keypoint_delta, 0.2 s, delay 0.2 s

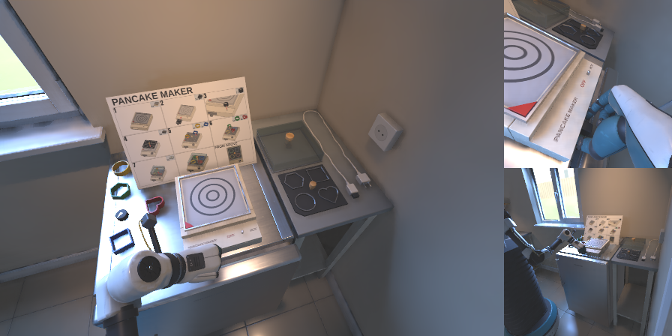R -117 623 210, -6 97 25, 96 -1 28, 16, tips 15 25 124, 15 69 126, 7 43 71, -10 40 62, -21 39 56. Base. Camera 1503, 0 77 64, 100 0 0

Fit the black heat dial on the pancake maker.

R500495499496500498505499500t500499500i500500500m500500503r500500503l501500503 B500500500
